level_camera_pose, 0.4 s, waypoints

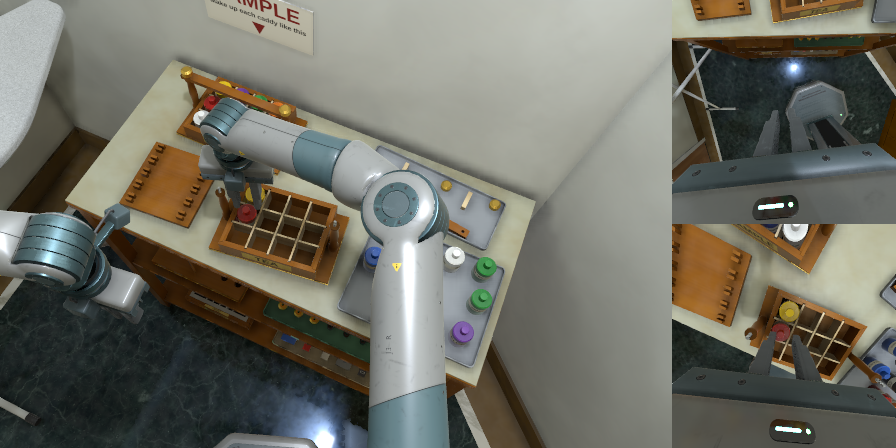R -148 974 511, 0 100 0, 100 0 -7, 30. L -303 840 238, 0 100 0, 96 0 -29, 17. Base. Camera 1087, 3 90 43, 100 -3 0
R463743378500600500600500493030 L424710310500600500596500471017 B500500500

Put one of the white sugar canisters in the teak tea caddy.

R503738376500600500600500493030 L425710310
